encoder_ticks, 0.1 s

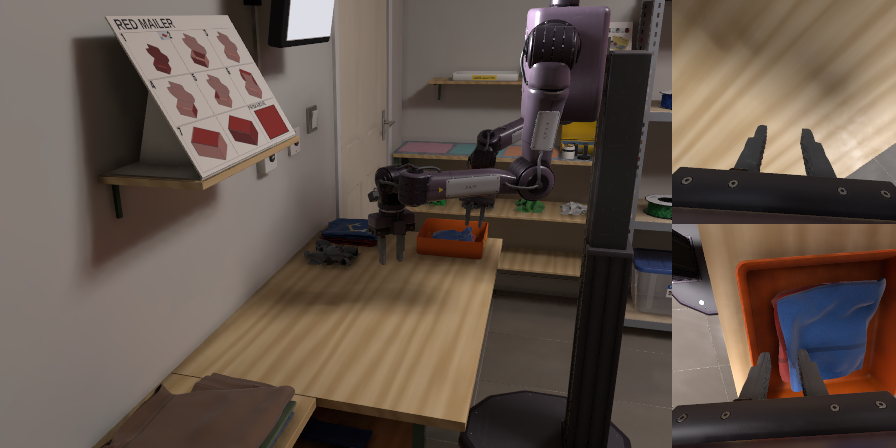R joints -19 44 -25 111 -47 -57 -4, 270 -225 869, 9 0 -100, 100 1 9, 30. L joints 2 -4 25 93 -58 -95 -17, 423 293 927, 0 0 -100, -76 -65 0, 38. Torso joints 936. Base. Camera 79 1729 1512, 31 -90 -32, -95 -32 -2
1832,2552,1758,3306,1519,1402,2004,30,2068,2006,2332,3103,1393,972,1857,38,936,0,0,2048

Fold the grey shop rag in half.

1839,2528,1796,3330,1420,1375,2063,32,2068,2006,2332,3102,1393,972,1856,38,936,0,0,2048
